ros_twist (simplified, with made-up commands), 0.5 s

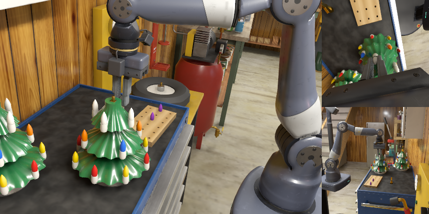R 480 200 188, 1 0 -100, -98 -18 -1, 12. Base. Camera 89 762 529, 40 -79 -46, -87 -49 9

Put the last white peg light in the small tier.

twist: {linear: {x: 0.000, y: 0.000, z: -0.007}, angular: {x: 0.00, y: 0.00, z: 0.00}}
gripper: {position: 0.007}
cmd_vel: {linear: {x: 0.000, y: 0.000}, angular: {z: 0.000}}
